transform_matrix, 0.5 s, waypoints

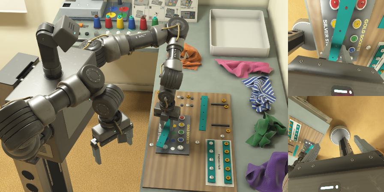R 372 -212 456, 0 0 -100, -50 -86 0, 110. L 384 300 70, 0 1 -100, 100 2 0, 32. Base. Camera 790 -994 1452, -28 70 -66, 94 35 -3
right matrix: 0.864 -0.504 0.003 0.372 -0.504 -0.864 0.000 -0.212 0.002 -0.001 -1.000 0.456; gripper: 0.110
left matrix: -0.020 1.000 0.001 0.384 1.000 0.020 0.005 0.300 0.005 0.001 -1.000 0.070; gripper: 0.032
base: 0.000 0.000 0.000

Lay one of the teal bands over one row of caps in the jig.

right matrix: 0.868 -0.497 0.003 0.372 -0.497 -0.868 0.000 -0.212 0.003 -0.002 -1.000 0.456
left matrix: -0.242 0.970 0.002 0.378 0.970 0.242 0.002 0.311 0.002 0.002 -1.000 0.066; gripper: 0.028
